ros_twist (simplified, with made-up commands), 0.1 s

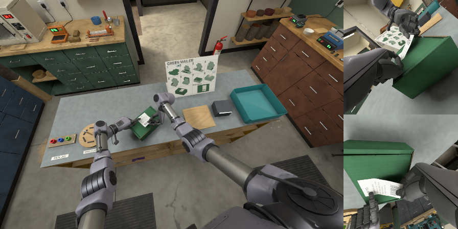R 577 -41 98, 8 95 -31, -47 -24 -85, 0, tips 15 42 124, 21 50 125, 5 52 125, -12 43 55, -28 40 51. L 641 77 52, 23 -35 -91, -23 89 -40, 0, tips 33 -81 92, 27 -113 120, 5 -40 64, -11 -37 59, -27 -36 55. Base. Camera 217 -29 838, 41 -21 -89, -46 -89 0

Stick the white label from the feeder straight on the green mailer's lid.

right_twist: {linear: {x: 0.000, y: 0.000, z: 0.000}, angular: {x: 0.00, y: 0.00, z: 0.00}}
right_gripper: {position: 0.000}
right_thumb: {thumb_x: -0.030, thumb_y: -0.150, thumb_z: 0.080}
right_index: {index_x: 0.010, index_y: 0.100, index_z: 0.050}
right_middle: {middle_x: 0.000, middle_y: 0.070, middle_z: 0.030}
right_ring: {ring_x: 0.000, ring_y: 0.000, ring_z: 0.000}
right_little: {little_x: 0.000, little_y: 0.000, little_z: 0.000}
left_twist: {linear: {x: 0.000, y: 0.000, z: 0.000}, angular: {x: 0.00, y: 0.00, z: 0.00}}
left_gripper: {position: 0.000}
left_thumb: {thumb_x: 0.000, thumb_y: 0.016, thumb_z: 0.002}
left_index: {index_x: 0.000, index_y: 0.000, index_z: 0.000}
left_middle: {middle_x: 0.000, middle_y: 0.000, middle_z: 0.000}
left_ring: {ring_x: 0.000, ring_y: 0.000, ring_z: 0.000}
left_little: {little_x: 0.000, little_y: 0.000, little_z: 0.000}
cmd_vel: {linear: {x: 0.000, y: 0.000}, angular: {z: 0.00}}
